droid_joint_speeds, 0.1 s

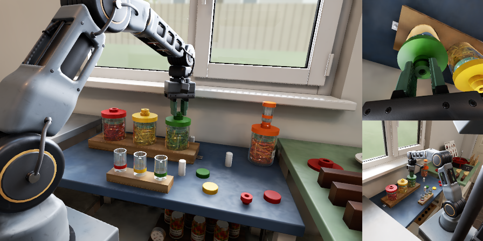R joints 5 28 81 0 71 -49, 565 -49 164, 0 -1 -100, -69 73 -1, 25. Torso joints 404. Base. Camera -116 -356 338, 88 38 -27, 41 -91 5

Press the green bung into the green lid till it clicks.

[0.00, 0.04, 0.03, 0.00, -0.06, 0.00, 0.86, -0.001, 0.000, 0.000, 0.00]
